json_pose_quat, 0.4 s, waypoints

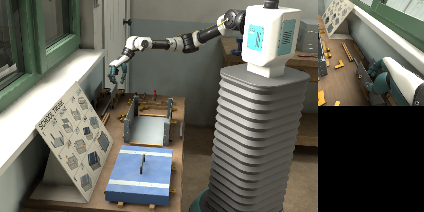R 498 -496 155, 11 21 -97, 99 -3 11, 24, tips 15 27 124, 24 66 125, 7 67 125, -9 40 66, -21 39 60. Base. Camera 1363 1081 765, -54 -75 -38, -82 57 4
{"arm": {"position": [0.498, -0.496, 0.155], "rotation": [0.037, -0.709, -0.695, -0.116], "gripper": 0.024, "thumb": [0.015, 0.027, 0.124], "index": [0.024, 0.066, 0.125], "middle": [0.007, 0.067, 0.125], "ring": [-0.009, 0.040, 0.066], "little": [-0.021, 0.039, 0.060]}, "base": [0.000, 0.000, 0.000]}

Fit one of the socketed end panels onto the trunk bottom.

{"arm": {"position": [0.512, -0.502, 0.150], "rotation": [0.067, -0.853, -0.497, -0.144], "ring": [-0.009, 0.040, 0.065]}}
